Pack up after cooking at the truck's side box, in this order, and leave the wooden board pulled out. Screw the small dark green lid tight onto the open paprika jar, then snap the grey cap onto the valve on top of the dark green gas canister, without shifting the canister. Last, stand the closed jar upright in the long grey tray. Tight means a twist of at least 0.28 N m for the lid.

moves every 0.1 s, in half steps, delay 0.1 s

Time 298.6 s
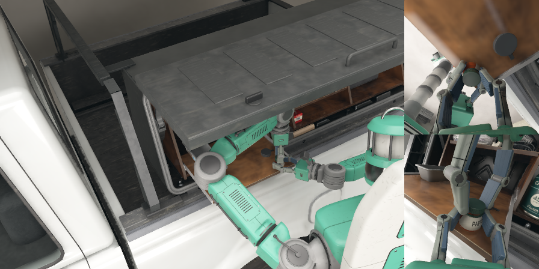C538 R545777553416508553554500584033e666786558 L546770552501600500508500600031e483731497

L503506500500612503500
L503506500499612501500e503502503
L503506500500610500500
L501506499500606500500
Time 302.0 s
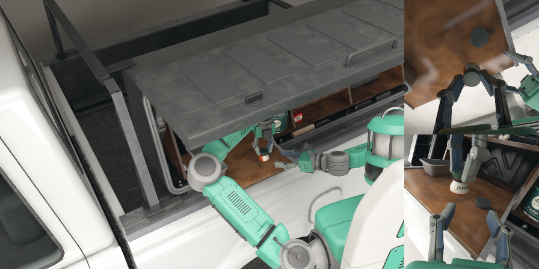C538 R547773556413527542543499590059e673770561 L526760554501600500594499534031e477723487

R493486535486478469500e513410501 L391476507500432503500e490490482
R496484535489478469500e503410497 L393482509501432501500e477502475
R496488533490480470500e494424494 L393490509501434501500
R496484530491482475500e487438493 L393492509501434501500
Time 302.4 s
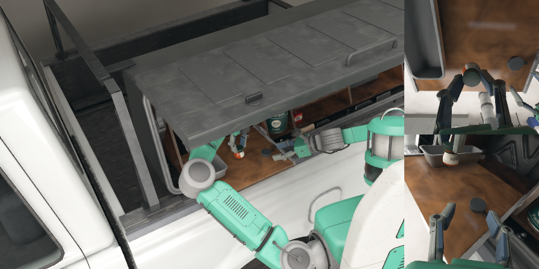C538 R546771563415546527530499595059e675757561 L506757556500600500572500570031e474722481

R499492518493486479500e484460493 L395498509500434500500
R500492511496490487500e487480496 L402496507500438500500
R503496503e489490497 L421496506500448503500
Re494502500 L442494504500460503500
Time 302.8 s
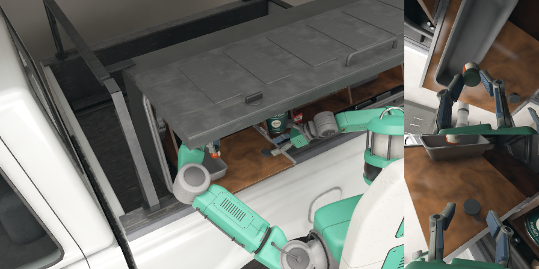C538 R544770568420557518521500598059e673746560 L482757559501600500530500596031e470724477

L467496501500476503500
R506498497500500500500 L489496500501490501500
R504498499 L500496500
L503496497500500500500
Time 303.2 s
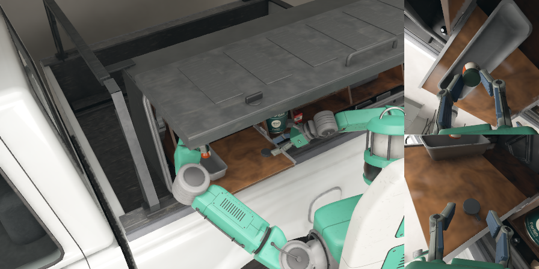C538 R545770568420557518521500598059e673747560 L477757559500600500519500598031e470724477

hold
hold
R496504499 L504496499
R487514501
R475524506
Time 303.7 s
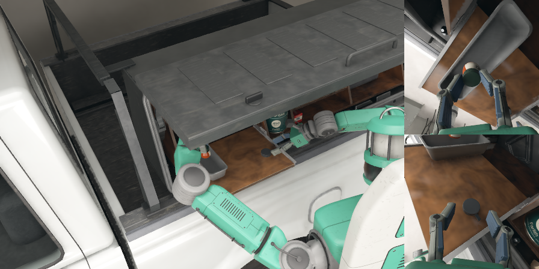C538 R544771568420557518521500598059e671747560 L477757559500600500519500598031e470724477

R466528509
R470524507
R482514501
R494504500
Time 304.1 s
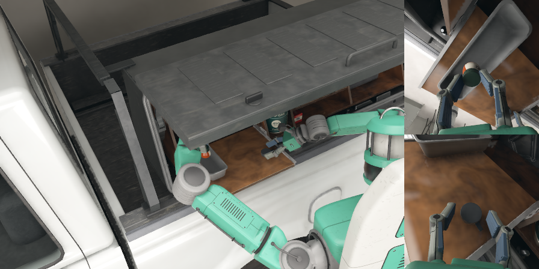C538 R537776570420557517521500598059e666750560 L477757559500600500519500598031e470724477

R501500499500502500460 L506494497
R504498499500502500460
R501498499500500500460
hold
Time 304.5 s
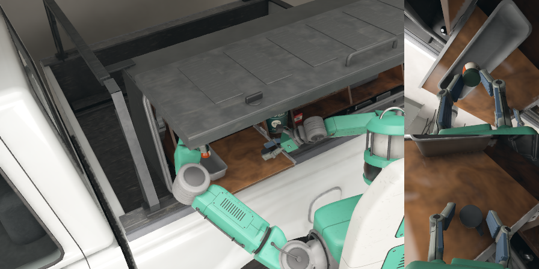C538 R536777570420557518522500598058e665750560 L477757559500600500519500598031e470724477

R503498497500500500460
R503498497500500500490
R503498497500500500490
R503498497500500500490
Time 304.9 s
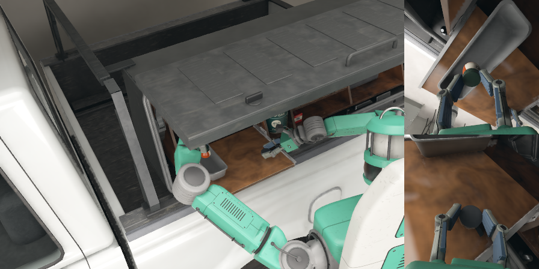C538 R536777570420557518522500598040e665750560 L477757559500600500519500598031e470724477

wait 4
R506490500500502500500 L503496497500496500500
R508480506500504500500 L503496497500492500500
R517460520500510500500 L503496497500490500500
R527444532500518500500 L506496497500490500500
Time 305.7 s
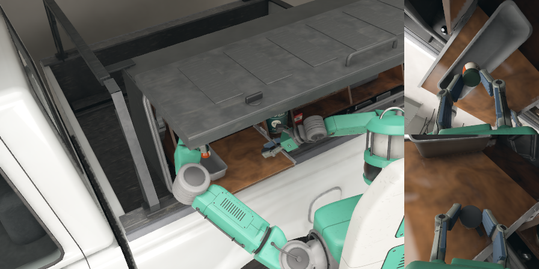C538 R537775571421558519524500597040e665748560 L477757559500600500515500599031e470724477

R538430549500528500500 L506496497500492500500
R545424559501534501500 L504494499501494501500
R550424566501538501500
R552428569500540500500 L503496497
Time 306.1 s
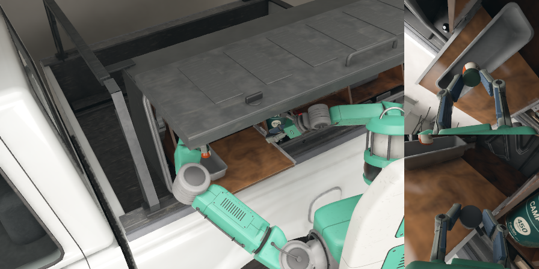C538 R544761582426557535543500590040e670738558 L477757560500600500510500600031e470723477

R552434572500540500500
R552440572500540500500
R551446568501538499500e496476490
R548452562501534499500
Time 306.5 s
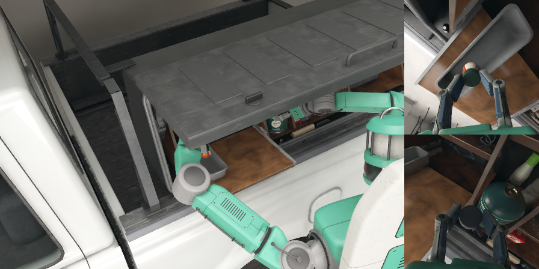C538 R553750595437558552564500577040e671732556 L477757559500600500510500600031e470723477

R538462547501528501500
R527472532501520501500
R517484517500512500500
R508490506
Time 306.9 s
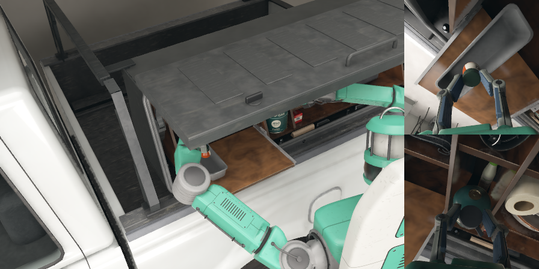C538 R561742606449557564578500562040e671728554 L477757559500600500510500600031e470723477

hold
hold
hold
R497498506
R489500517
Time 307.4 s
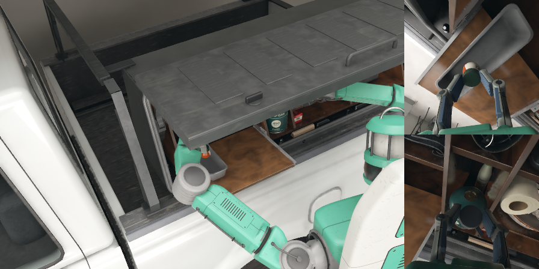C538 R561741607450558565579500561040e670727554 L477757559500600500510500600031e470723477

R473500533
R462500541 L503496497499500499500
R460502543
R468506535
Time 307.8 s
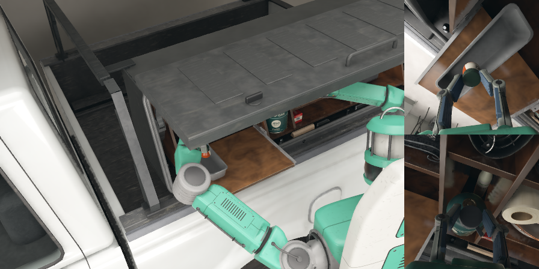C538 R555742615450558564579500561040e660729553 L477757559500600500510500600031e470723477

R482510521
R496514510
R504516501
R504516499501500501500
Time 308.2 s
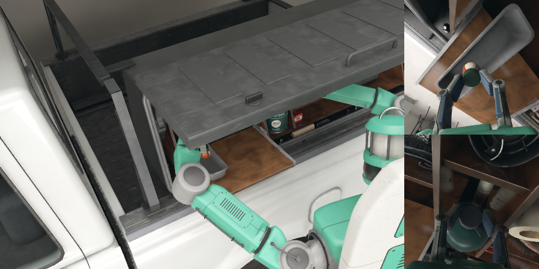C538 R550745619450558565579500561040e656731553 L476757559501600500510500600031e470723477

R503518500
R501526501
R501534501
R500538503
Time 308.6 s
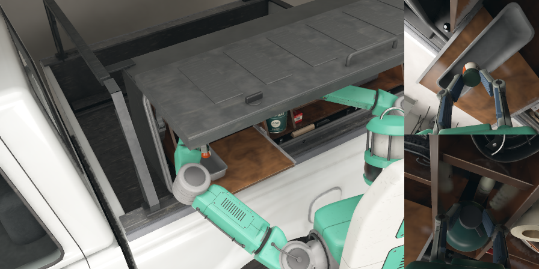C538 R551746619449556566579500561040e657733554 L477756559500600500510500600031e470723477

hold
R500536503
R501526501
R503514500
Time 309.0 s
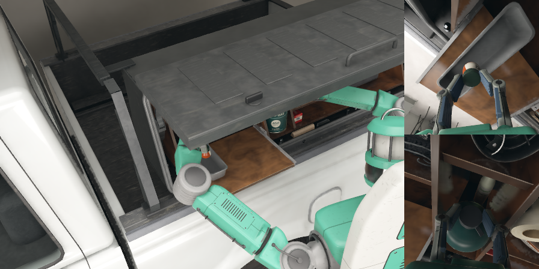C538 R551746619449554567579500561040e657733554 L477756559500600500510500600031e470723477

R504508499 L503498503
R506504497
R506502497
hold
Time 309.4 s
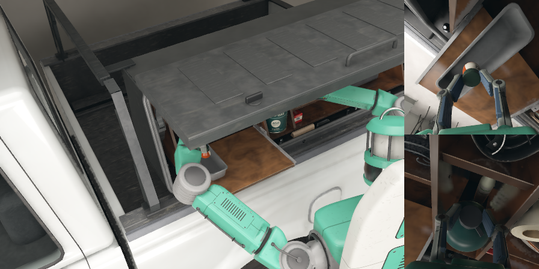C538 R551746619450556566579500561040e657732554 L477757559501600500510500600031e470723477

hold
hold
R506498497
R506496497
hold
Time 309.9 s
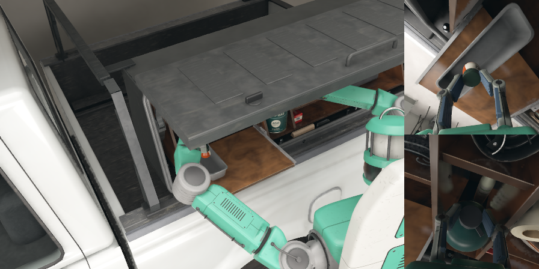C538 R551746619450557565579500561040e657732554 L477757559501600500510500600031e470723477

hold
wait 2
R507494496
hold
hold
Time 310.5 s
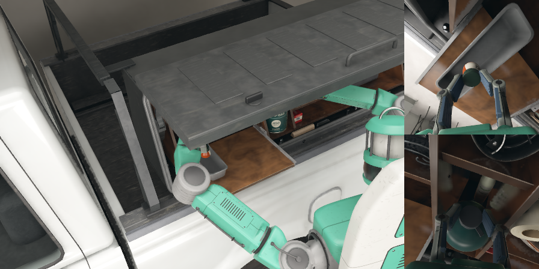C538 R551746619450557565579500561040e657732554 L477757559501600500510500600031e470723477

hold
R504496496 L506504497
R504496496500500500517 L507514499
R504498496 L507530499
R503500497 L504542499
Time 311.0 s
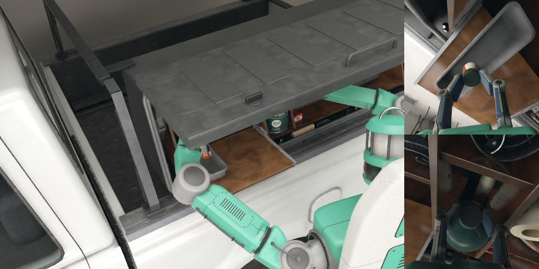C538 R551746619450557565579500561040e657732554 L477759560500600500510500600031e469724477

L503544497
L503536497
L504522499
L506510497500500500510
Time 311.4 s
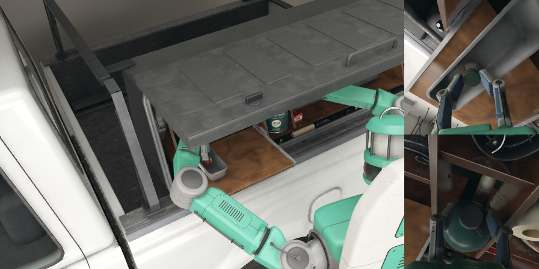C538 R551747619450557565579500561057e657732554 L477768560500600500510500600031e467727476

L504502499501500501504
hold
L503498497
hold
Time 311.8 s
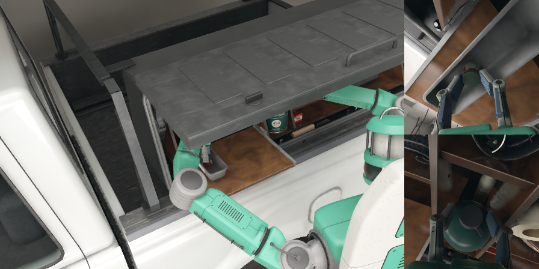C538 R551746619450557565579500561057e657732554 L477769560500600500510500600035e467727476

hold
hold
R507492493 L503490497
R511488489 L503480497
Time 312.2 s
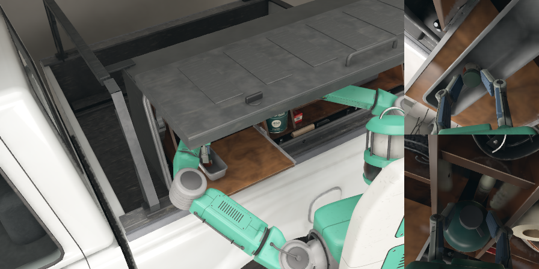C538 R551747619450557565579500561057e657732554 L477769560500600500510500600035e467727476

R521484476 L506462497e510496513
R531484463500500500540 L508448494500500500540
R544488448500500500540 L516446482500500500540
R552496436500500500540 L527450465500500500540
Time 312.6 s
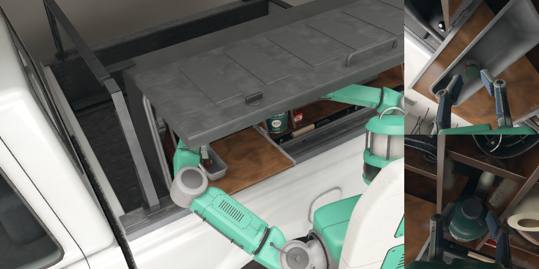C538 R556744612450557565579500561064e664729554 L478761559500600500510500600035e469725475

R558510431500500500540e559500508 L539468443500500500540
R555518431500500500529 L548484429499500501540
R545518443 L545494429499500501540
R534512458 L539498441499500499540e482508468
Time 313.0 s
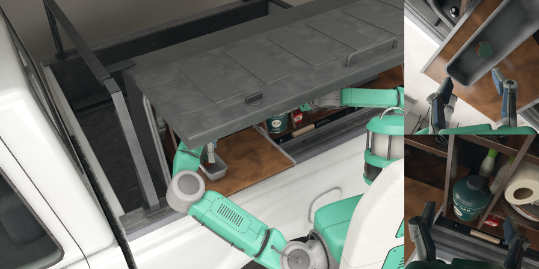C538 R566747600450556566579500561116e675728555 L485757548499600500510500600075e466723469

R518508476 L525498460499500499540e487510484
L513500482
L506498494
hold
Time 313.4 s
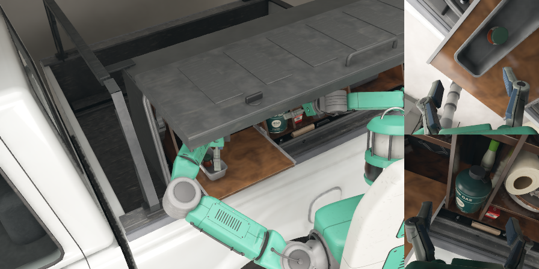C538 R568749596450557565579500561116e680728555 L489757541500600500510500600115e463724463

hold
hold
hold
hold
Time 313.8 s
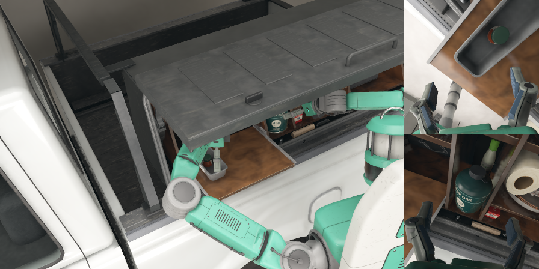C538 R568749596450557565579500561116e680728555 L490757541500600500510500600115e463724463

hold
hold
hold
hold
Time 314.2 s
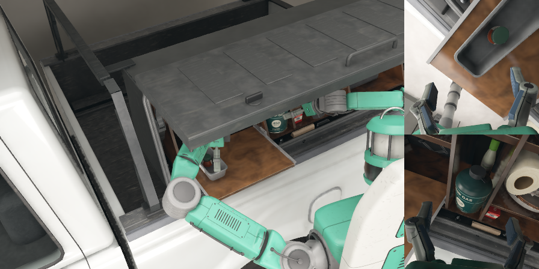C538 R568749596450557565579500561116e680728555 L490757541500600500510500600115e463724463

hold
hold
hold
hold
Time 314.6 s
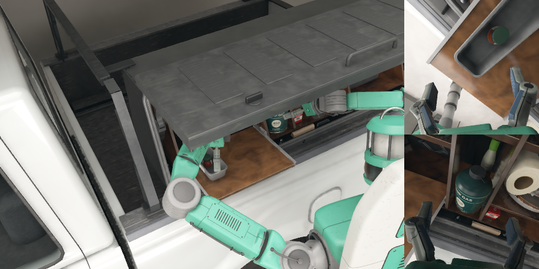C538 R568749596450557565579500561116e680728555 L490757541500600500510500600115e463724463

done
